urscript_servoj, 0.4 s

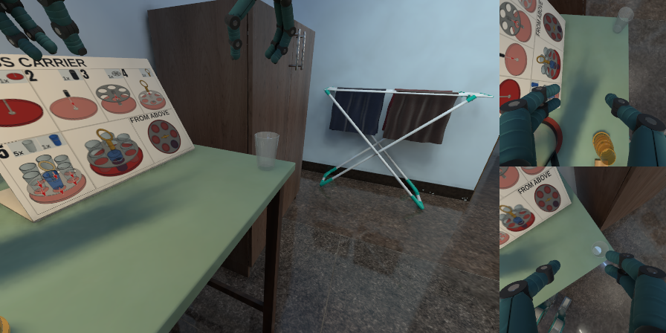R joints 108 36 -59 63 -102 82 -71, 675 -31 270, 35 21 -91, 51 -86 0, 66, tips 0 -42 145, 12 41 146, -12 41 147. L joints 129 86 -101 111 -78 60 -69, 533 237 272, 36 -20 -91, -49 -87 0, 67, tips 0 42 146, 12 -41 147, -12 -41 147. Torso joints 434. Base. Head -2 24. Camera 196 -3 245, 91 -3 -41, -3 -100 0
servoj([1.8826, 0.6345, -1.0285, 1.1036, -1.7735, 1.4365, -1.2400]) # right
rq_move(121) # right
set_thumb([0.000, -0.042, 0.145]) # right
set_index([0.012, 0.041, 0.146]) # right
set_middle([-0.012, 0.041, 0.147]) # right
servoj([2.2589, 1.5021, -1.7705, 1.9433, -1.3528, 1.0436, -1.2038]) # left
rq_move(120) # left
set_thumb([0.000, 0.042, 0.146]) # left
set_index([0.012, -0.041, 0.147]) # left
set_middle([-0.012, -0.041, 0.147]) # left
set_torso([0.434])
set_base([0.000, 0.000, 0.0000])
set_head([-0.0345, 0.4189])

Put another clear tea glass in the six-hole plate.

servoj([1.8046, 0.6202, -1.0425, 1.0421, -1.7794, 1.3457, -1.3755]) # right
rq_move(88) # right
set_thumb([0.000, -0.050, 0.145]) # right
set_index([0.012, 0.049, 0.146]) # right
set_middle([-0.012, 0.049, 0.147]) # right
servoj([2.2871, 1.5390, -1.7303, 1.8435, -1.2900, 1.1439, -1.2806]) # left
rq_move(89) # left
set_thumb([0.000, 0.050, 0.146]) # left
set_index([0.012, -0.049, 0.147]) # left
set_middle([-0.012, -0.049, 0.147]) # left
set_base([0.000, 0.000, -0.0002])
